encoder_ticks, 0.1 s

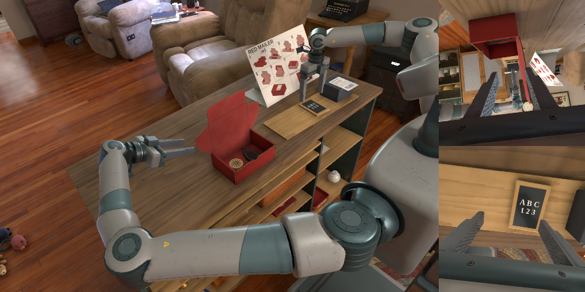R joints 109 55 -112 92 -79 84 -140, 631 -406 110, 0 1 -100, -10 -99 -1, 104. L joints 87 58 -85 79 149 -72 102, 656 260 204, 0 -89 -45, 100 0 0, 51. Torso joints 587. Base. Camera -42 589 863, 62 -42 -66, -63 -77 -10
3290,2670,778,3090,1152,3000,457,104,3043,2705,1076,2952,3743,1234,3206,51,587,0,0,2048

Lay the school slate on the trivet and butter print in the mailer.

3287,2692,779,3052,1141,3014,407,104,3043,2705,1076,2952,3744,1233,3205,51,587,0,0,2048
